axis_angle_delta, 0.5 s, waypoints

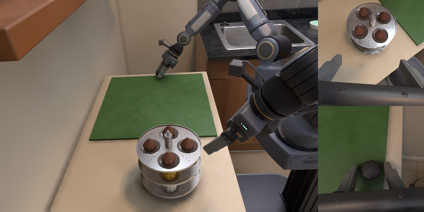R 555 -396 36, 61 11 -78, 18 -98 0, 49. L 381 369 283, 44 -36 -82, -64 -77 0, 110. Base. Camera 496 783 659, 5 -81 -58, -100 -2 -6

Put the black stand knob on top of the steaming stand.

right position: 0.0 0.0 -0.1; gripper: 0.0
left position: 0.0 0.0 0.0; rotation: -0.97 0.23 -0.03 0.1
base: 0.0 0.0 0.0
